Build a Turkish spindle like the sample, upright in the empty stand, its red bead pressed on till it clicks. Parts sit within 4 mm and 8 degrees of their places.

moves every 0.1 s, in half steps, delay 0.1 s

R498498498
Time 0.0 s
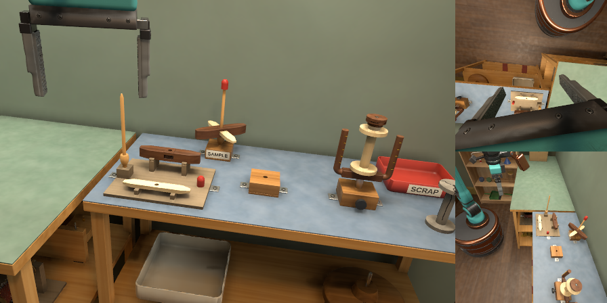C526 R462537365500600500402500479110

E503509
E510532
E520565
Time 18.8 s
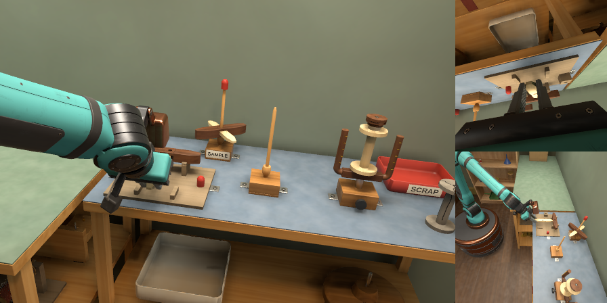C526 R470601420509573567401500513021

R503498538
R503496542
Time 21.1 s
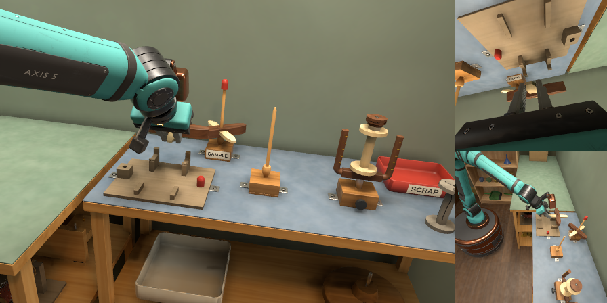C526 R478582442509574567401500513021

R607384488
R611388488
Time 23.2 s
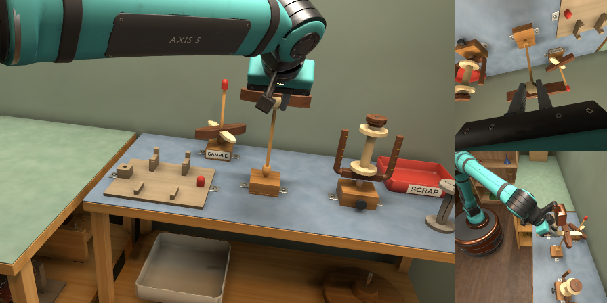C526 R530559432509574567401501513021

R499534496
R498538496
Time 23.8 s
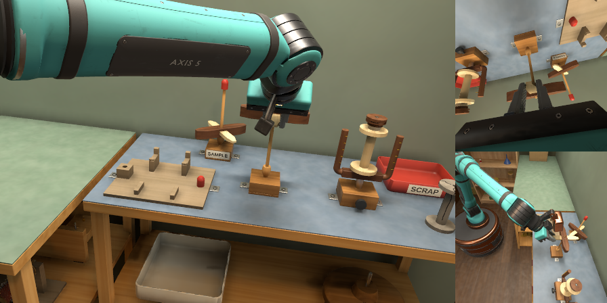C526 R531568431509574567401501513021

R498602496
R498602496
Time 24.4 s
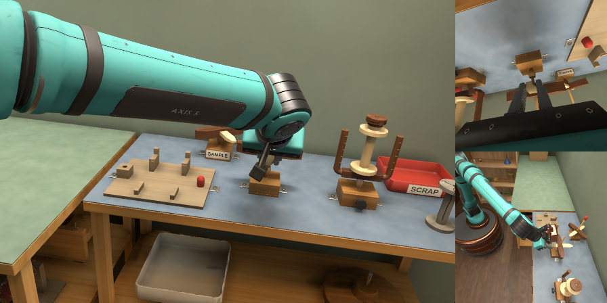C526 R530590431509574567401501513021

R498528498
hold
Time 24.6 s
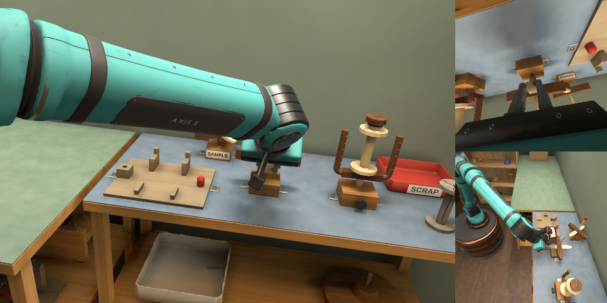C526 R530594431509574567401501513021

hold
hold
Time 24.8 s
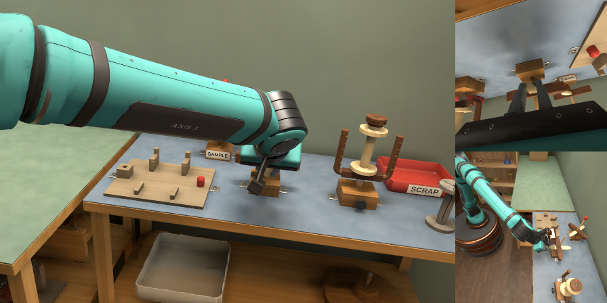C526 R530596431509574567401501513021

hold
R500496498
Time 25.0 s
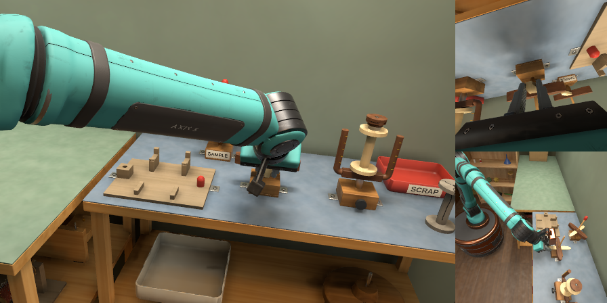C526 R530596431509574567401501513021

R500496498500500500515
hold
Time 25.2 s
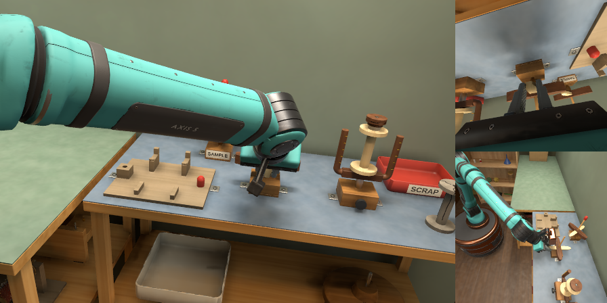C526 R530596431509574567401501513021

hold
hold
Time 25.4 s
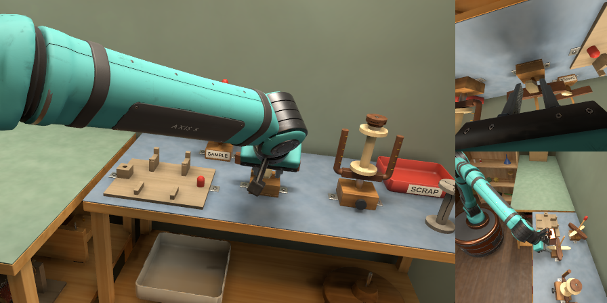C526 R530596431509574567401501513036

hold
hold
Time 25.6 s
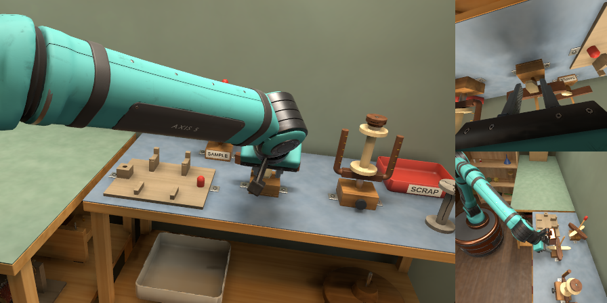C526 R530596431509574567401501513036

R496478486500500500503
R491460477500502500506
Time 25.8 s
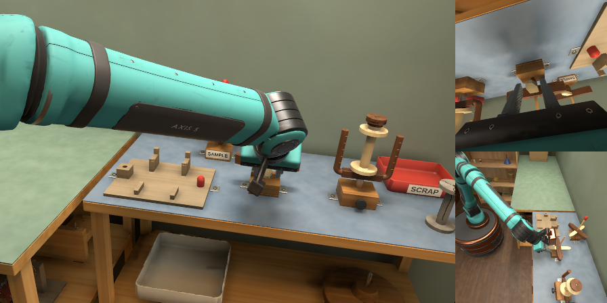C526 R530596431509574567401501513036

R470446472500510500500
R442448475500518500500
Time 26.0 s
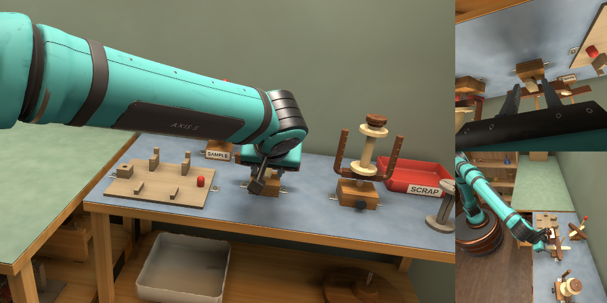C526 R530594430509574567401501513042

R410470488502530500500
R385496505502538500500
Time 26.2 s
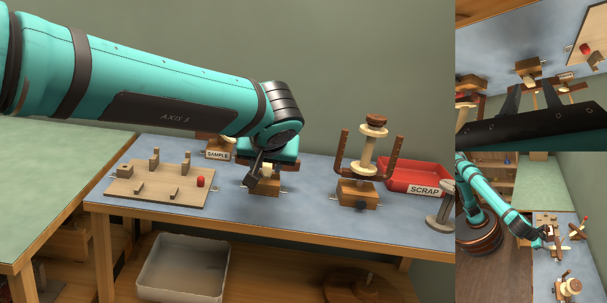C526 R526589428513574566402501518042

R370518514502544500500
R367528520502546499500
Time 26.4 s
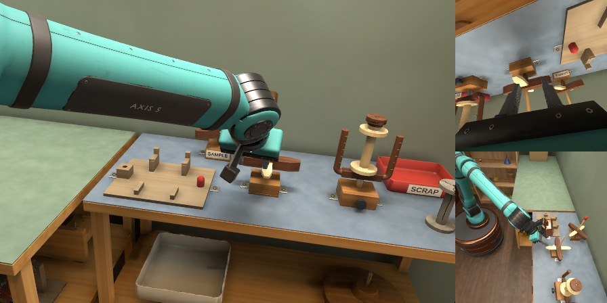C526 R517590429519574565404500528042

R371528518502546499500
R383524518502542499500
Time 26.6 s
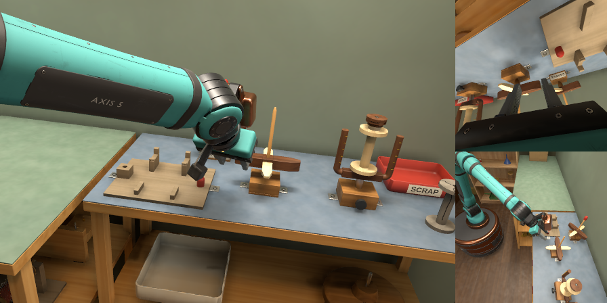C526 R507592430527574562408500540042

R403520514502534499500
R426514510503526501500
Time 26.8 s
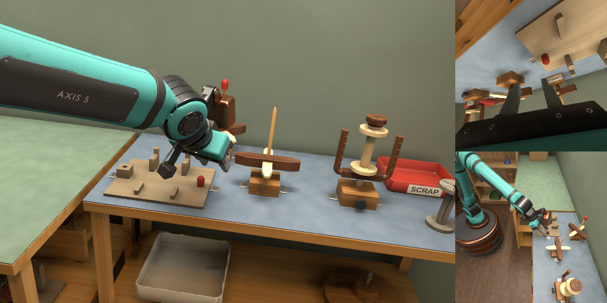C526 R500594431533573559412501548042

R452508505
hold
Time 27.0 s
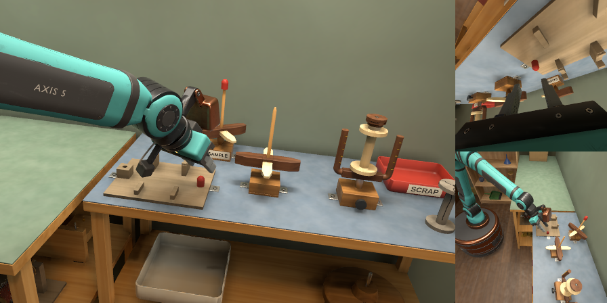C526 R494595432537573557416501554042

R488498501500504500500
R496498498
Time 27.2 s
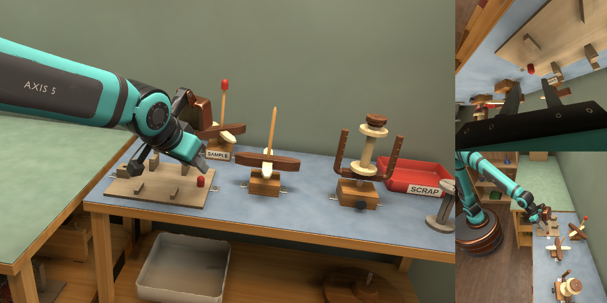C526 R491596433539573556418500557042

hold
hold
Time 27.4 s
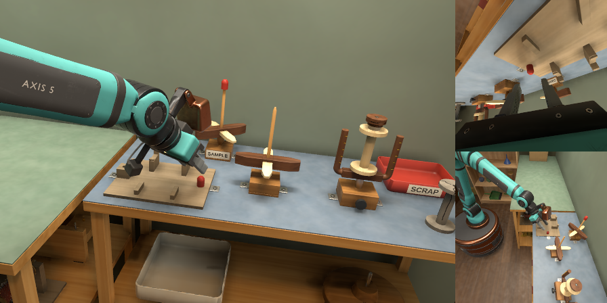C526 R491596433539573556418500558042

hold
R506516508500500500497
R513534518500500500494
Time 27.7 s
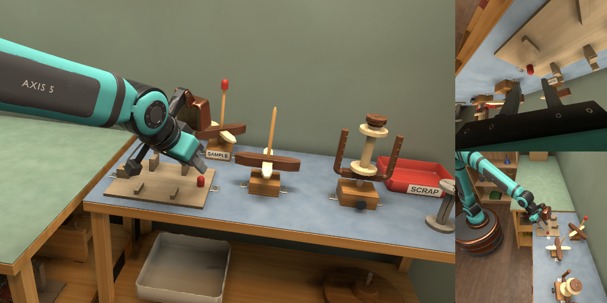C526 R491596433539573556418500558042

R518554526
R519560531500500500496
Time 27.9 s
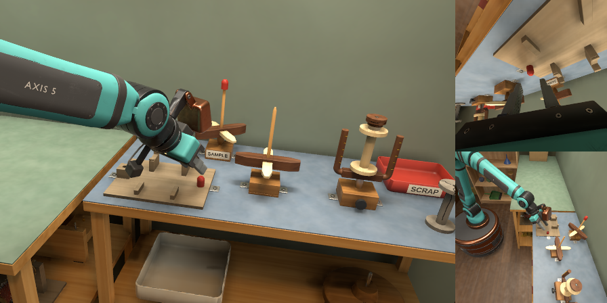C526 R491598434539573556418500558036

R518556526
R515544521
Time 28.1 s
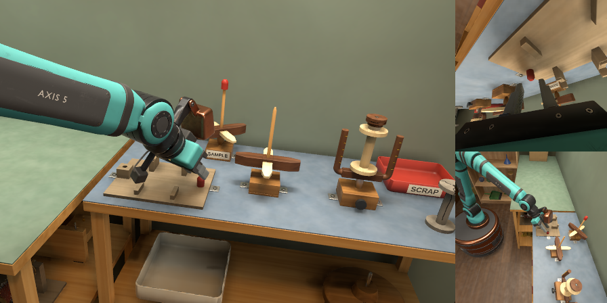C526 R493603436539573555418500558032

R508528511
R503514505
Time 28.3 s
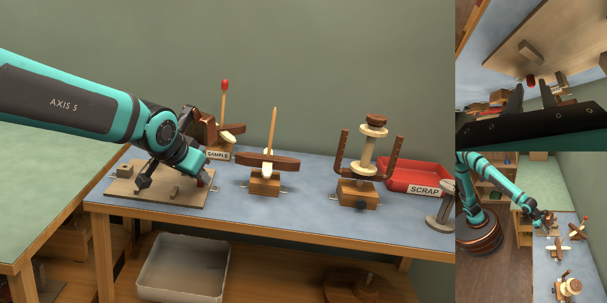C526 R494607438539573555418500558032

hold
R499498498500500500468
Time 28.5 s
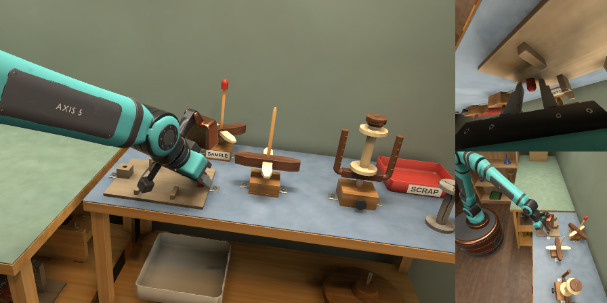C526 R495609439539573556418500558032

hold
hold
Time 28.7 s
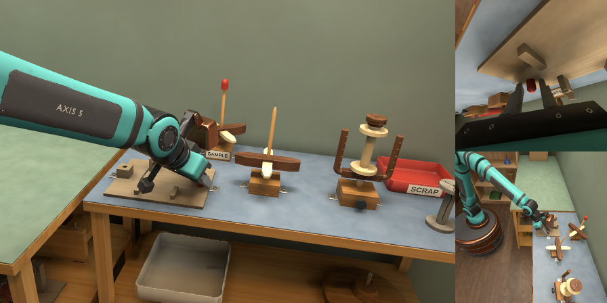C526 R495609439539573556418500558028

hold
hold
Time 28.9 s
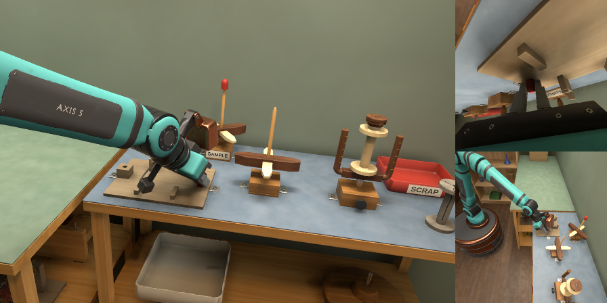C526 R495609439539573555418500558017

hold
R498474497
R497446495
R501408492
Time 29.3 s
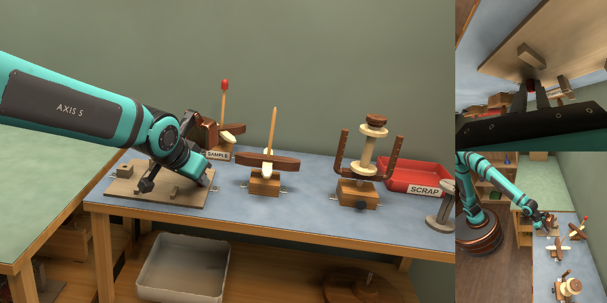C526 R495609439539573555418500558017

R509378491500502500500
R526362492500504500500
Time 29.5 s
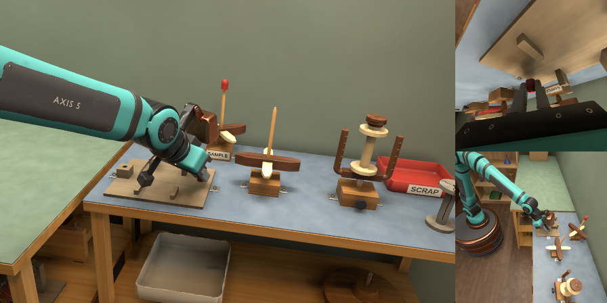C526 R495604439539573555418500558017

R544354496500506500500
R563354499500508500500
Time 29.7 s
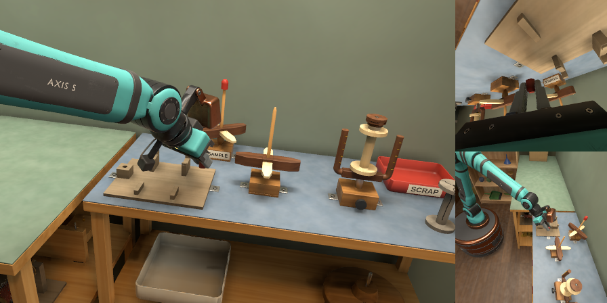C526 R496594438540573555419500558017

R577356501500510500500
R587360503500512500500
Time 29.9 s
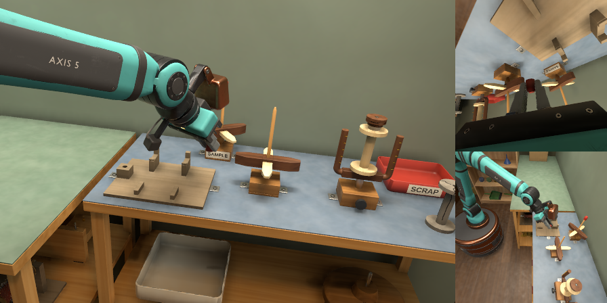C526 R500583438540574554420500560017

R591366504502512499500
R596384503502512499500
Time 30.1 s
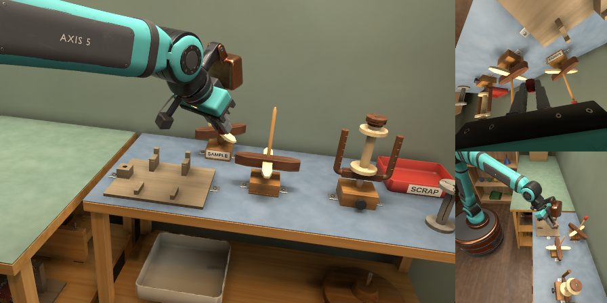C526 R507572439542574553421500562017

R599404502502510499500
R592436501
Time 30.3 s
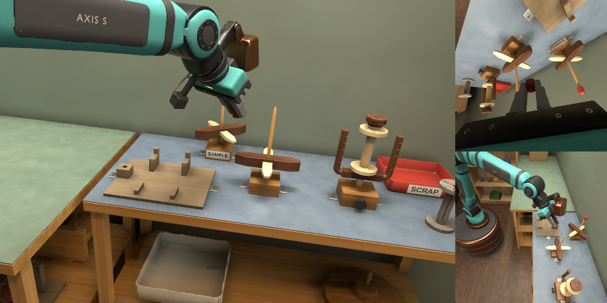C526 R514563439543574552423500564017

R579462500
R552482499
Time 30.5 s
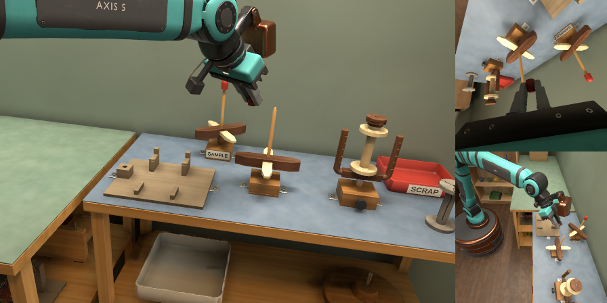C526 R521557440544574551425500566017

hold
hold
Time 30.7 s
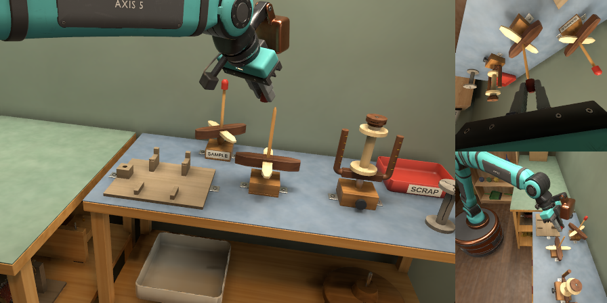C526 R527555440545574551425500566017

hold
hold
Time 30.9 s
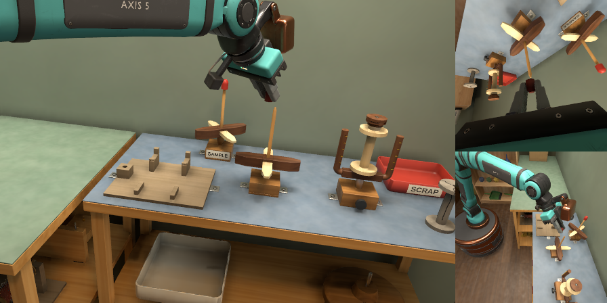C526 R528555440545574551425500566017

R509502510
R521506521500500497500
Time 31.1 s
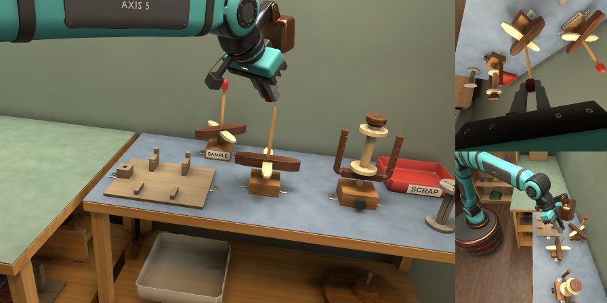C526 R528555440545573551425500566017

R528514529
R525520526
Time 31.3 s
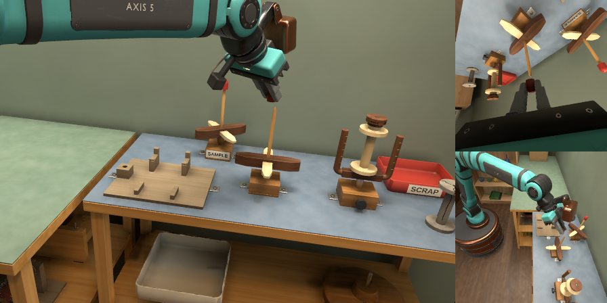C526 R531556442545573551425500566017

R517524517
R507526507
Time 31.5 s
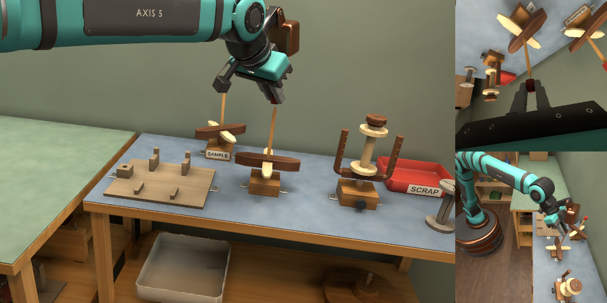C526 R532558444546573551425501566017

R501528501
R500528500
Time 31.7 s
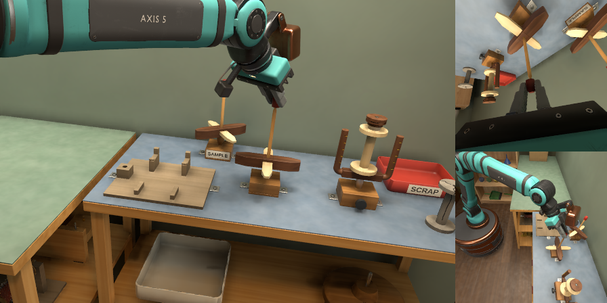C526 R533560445546573551425501566017

R500526500
R500522500
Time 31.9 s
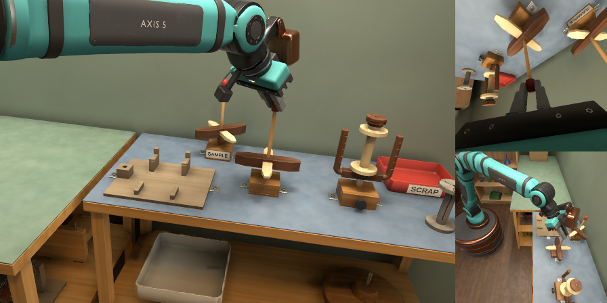C526 R533563445546573551425501566017

R500518500
R500520500
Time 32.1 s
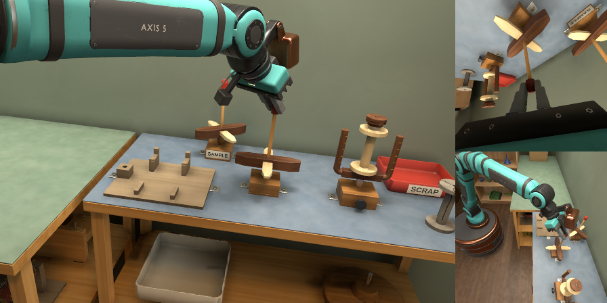C526 R533564445546572551425501566017

hold
R503520500
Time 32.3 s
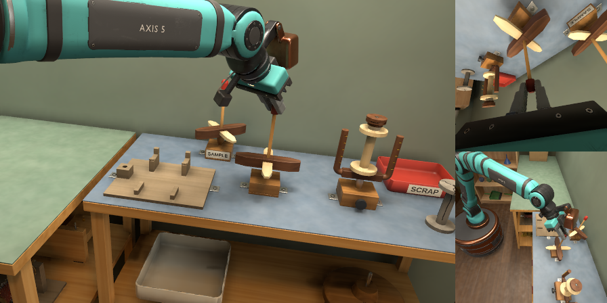C526 R533564445547572552425501566017

hold
hold
R500508500
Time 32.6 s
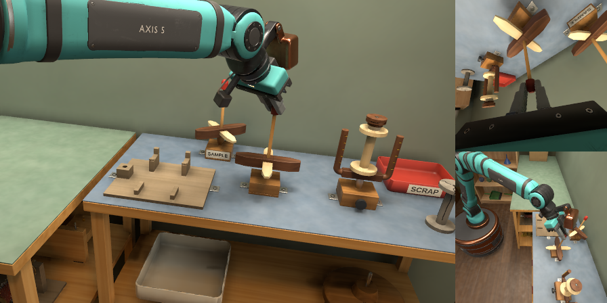C526 R533564445547572552425501566017

R499500499497500503515
R499498499
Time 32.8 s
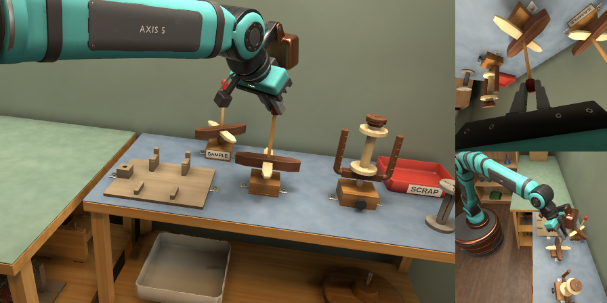C526 R533564445547572552425501566017

hold
hold
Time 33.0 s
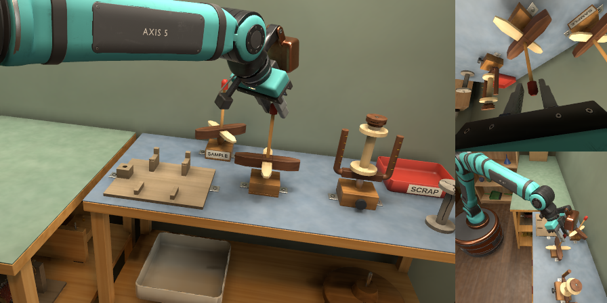C526 R533565445546573551425501566032

R495490494500500500524
R485482484
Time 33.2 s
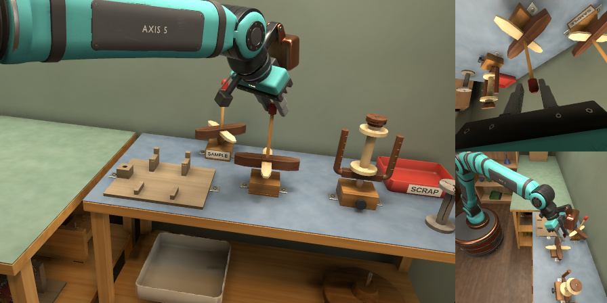C526 R533564445546573551425501566042

R473468470501500499539
R458450452
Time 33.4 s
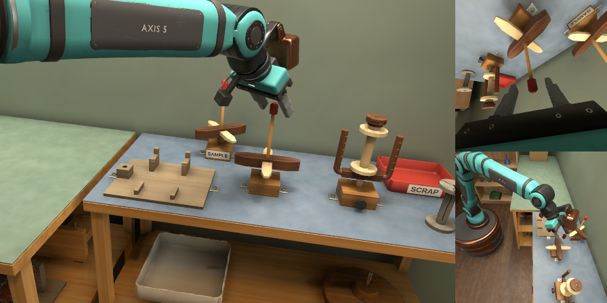C526 R533564444546573551425501566056

R447438440501500499533
R448444442
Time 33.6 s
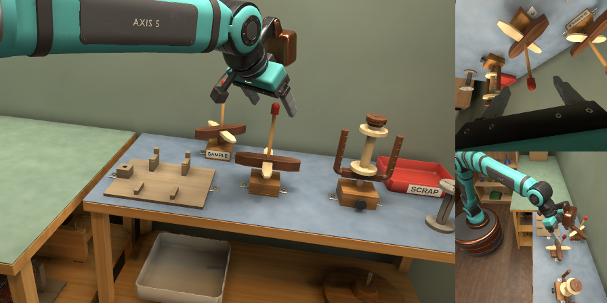C526 R530561442546573551425501566092

R456450451
R472468466
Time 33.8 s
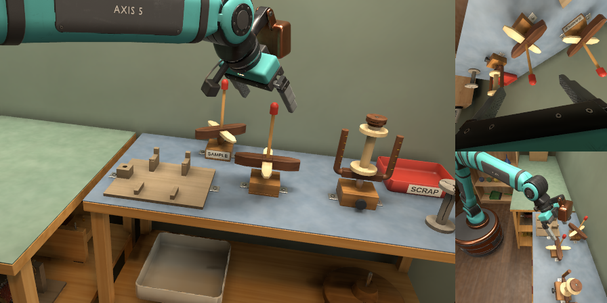C526 R526556437546572551425501566110

hold
hold
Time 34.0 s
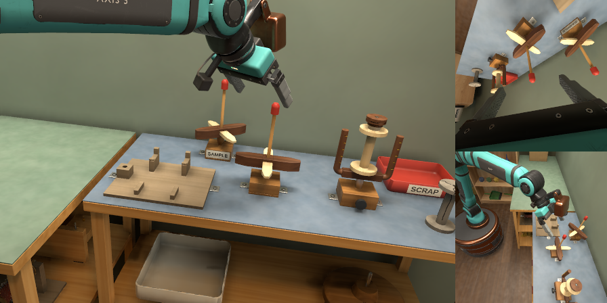C526 R523554434546572551425501566110

hold
hold
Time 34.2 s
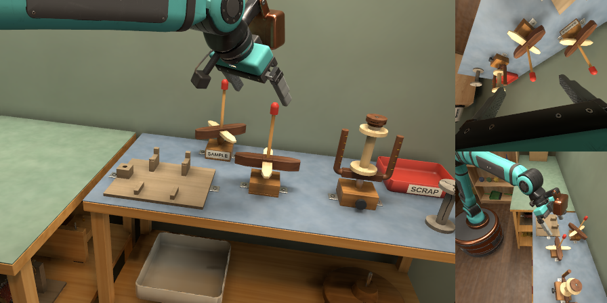C526 R523553433546572551425501566110

hold
hold
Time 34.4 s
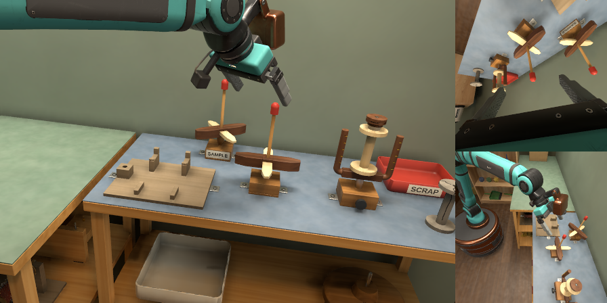C526 R523553433546573551425501566110

hold
hold
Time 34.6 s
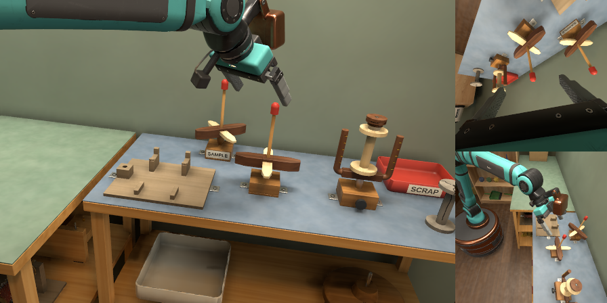C526 R523553433546573551425501566110

hold
hold
